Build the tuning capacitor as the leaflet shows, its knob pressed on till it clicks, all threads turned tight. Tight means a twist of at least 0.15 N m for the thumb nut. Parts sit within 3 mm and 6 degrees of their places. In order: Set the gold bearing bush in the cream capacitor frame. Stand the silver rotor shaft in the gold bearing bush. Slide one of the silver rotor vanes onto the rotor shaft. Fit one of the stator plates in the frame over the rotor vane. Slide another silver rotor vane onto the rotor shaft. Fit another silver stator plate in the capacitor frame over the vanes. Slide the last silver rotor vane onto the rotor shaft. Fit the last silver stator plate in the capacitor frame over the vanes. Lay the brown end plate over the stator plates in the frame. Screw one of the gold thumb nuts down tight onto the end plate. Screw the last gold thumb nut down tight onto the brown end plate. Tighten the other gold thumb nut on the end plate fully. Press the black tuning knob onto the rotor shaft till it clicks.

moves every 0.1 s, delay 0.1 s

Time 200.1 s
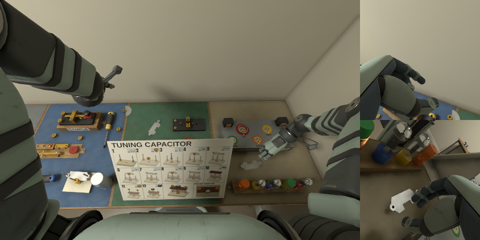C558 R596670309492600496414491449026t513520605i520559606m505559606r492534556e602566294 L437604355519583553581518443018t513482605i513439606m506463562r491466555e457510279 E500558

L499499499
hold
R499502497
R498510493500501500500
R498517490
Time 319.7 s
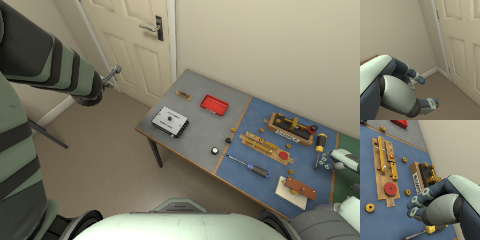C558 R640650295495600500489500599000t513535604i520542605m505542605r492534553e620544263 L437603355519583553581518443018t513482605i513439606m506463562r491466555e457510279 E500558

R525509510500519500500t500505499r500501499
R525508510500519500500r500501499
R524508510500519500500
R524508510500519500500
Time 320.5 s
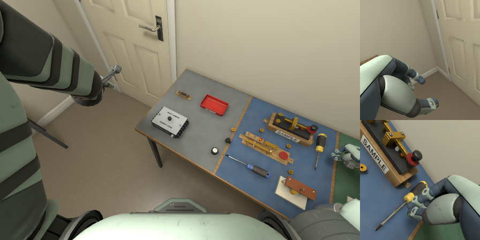C558 R661658304495600502542501591000t513536605i520542605m505542605r492535551e623553260 L437603355519583553581518443018t513482605i513439606m506463562r491466555e457510279 E500558

R525509509500519500500r500500501
R524510510500519500500
R523511510500519500500
R522513509500519500500
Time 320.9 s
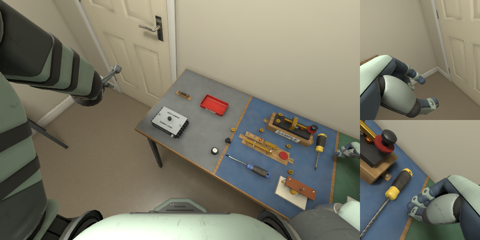C558 R672663308494600503565501576000t513536605i520542605m505542605r492535552e625561261 L437603355519583553581518443018t513482605i513439606m506463562r491466555e457510279 E500558

R520515507500519500500
R516519506500519500500
R511523505500517500500
R504524503500512499500
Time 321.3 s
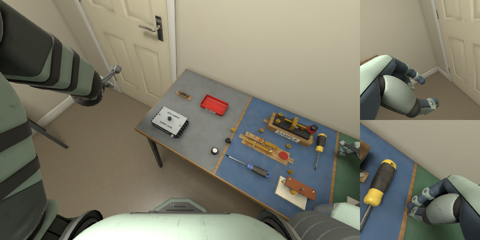C558 R680670312495600504583502555000t513536605i520542605m505542605r492535552e623572266 L437603355519583553581518443018t513482605i513439606m506463562r491466555e457510279 E500558

R500522500500507499500
R498513499
hold
hold
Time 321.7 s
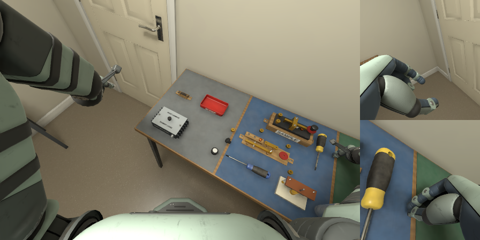C558 R681678312496600504588502548000t513536605i520542605m505542605r492535552e621578269 L437603355519583553581518443018t513482605i513439606m506463562r491466555e457510279 E500558

hold
hold
hold
R498500500494500496500
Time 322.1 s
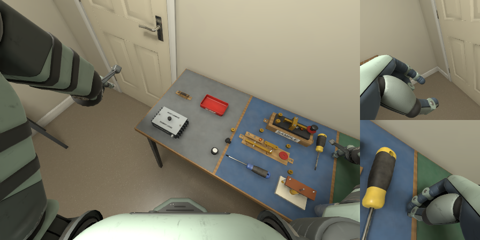C558 R681678312496600504588501548000t513536605i520542605m505542605r492535552e621578269 L437603355519583553581518443018t513482605i513439606m506463562r491466555e457510279 E500558

R498501501487500493500
R497502504483499491500
R497502503483499490500
R497503502483500490500
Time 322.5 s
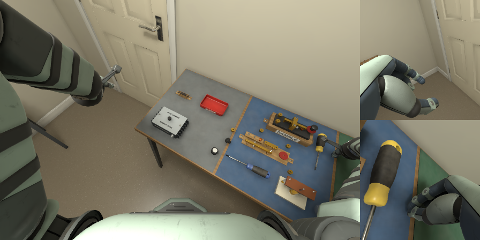C558 R681680312508598484587501548000t513536605i520542605m505542605r492535552e615581279 L437603355519583553581518443018t513482605i513439606m506463562r491466555e457510279 E500558

R497503501483500490500t500503498m500499499
R497503502483500490500
R498503502483500490500
R498503502484499490500t500504498m499498499
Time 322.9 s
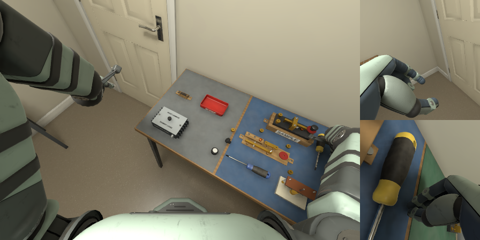C558 R681681313521589460588501548000t513535604i520542605m505542605r492535552e606592287 L437603355519583553581518443018t513482605i513439606m506463562r491466555e457510279 E500558

R498502501486499491500t500505499m500498499r500500499
R496501500490500494500
R495500500
R497499499
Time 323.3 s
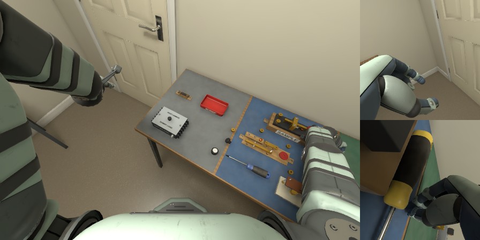C558 R681682313528580447588501548000t513536604i520542605m506542605r492535551e599608283 L437603355519583553581518443018t513482605i513439606m506463562r491466555e457510278 E500558

hold
Rt501504498
hold
R498499499
R498500499m499498500
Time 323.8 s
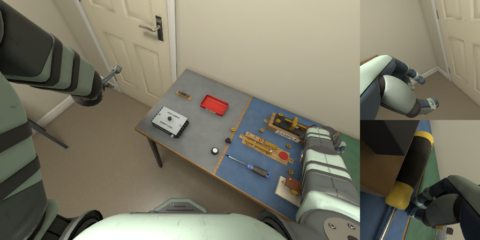C558 R681682313528580448588500548000t513536604i520542605m506542605r492535551e599608283 L437603355519583553581518443018t513482605i513439606m506463562r491466555e457510279 E500558

Rt500504499
R497500498500499500500
hold
hold
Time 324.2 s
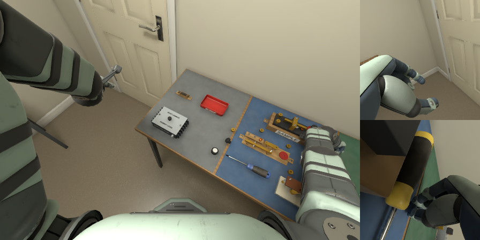C558 R681682313529580448587500549000t513536604i520542605m505542605r492535551e599608284 L437603355519583553581518443018t513482605i513439606m506463562r491466555e457510279 E500558

hold
Rt500501499i500499500m500501499
Rt500494500i501507501m501508500r500499502
R498501499t500486500i502516501m501515500r500499504
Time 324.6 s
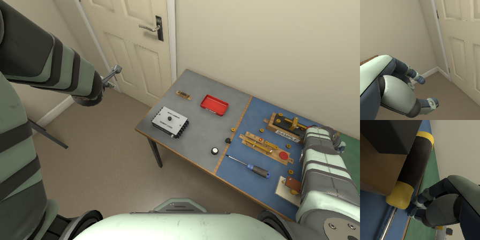C558 R681682313529580448587500549000t512534604i519542606m505544605r492534552e599608284 L437603355519583553581518443018t513482605i513439606m506463562r491466555e457510279 E500558

Rt501485500i501513499m500516500
Rt500489500i502520499
Ri501520499m500505500
Ri500519500
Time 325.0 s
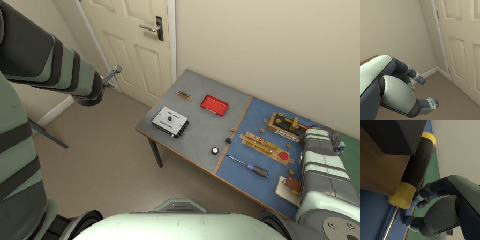C558 R681683313529580448587500549024t513520604i520554603m505559605r492534555e599609283 L437603355519583553581518443018t513482605i513439606m506463562r491466555e458510279 E500558

Ri500516501
R501492498e501485511
R501483498i501507502e502466522
R500474498i501498501
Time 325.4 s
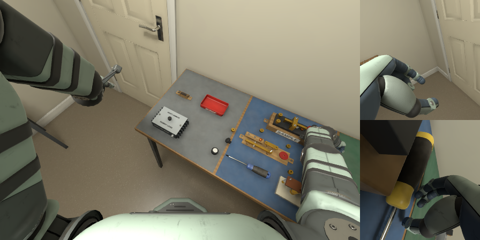C558 R681680313529580448587501549032t513519604i520569604m505559605r492534555e599602287 L437603355519583553581518443018t513482605i513439606m506463562r491466555e457510279 E500558

R498469497i500491501
R497474497i500491501
hold
Ri500497500
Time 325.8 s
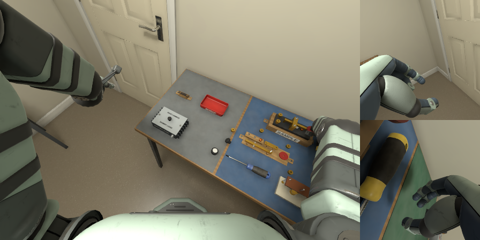C558 R681671313529580448587500549028t513519604i520561606m505559605r492534555e602587292 L437603355519583553581518443018t513482605i513439606m506463562r491466555e457510279 E500558

hold
hold
hold
hold
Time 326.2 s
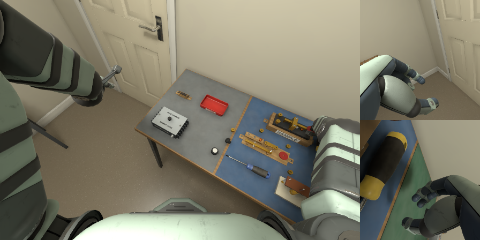C558 R681672313529580448587501549027t513519604i520559605m505559605r492534555e601588292 L437603355519583553581518443018t513482605i513439606m506463562r491466555e457510278 E500558

Rt500496501i500505501m499496498
Rt500487502i498515502m499486488
Rt500477501i496524500m499478471
Rt500475498i495524497m500484467
Ri494515497m501492472
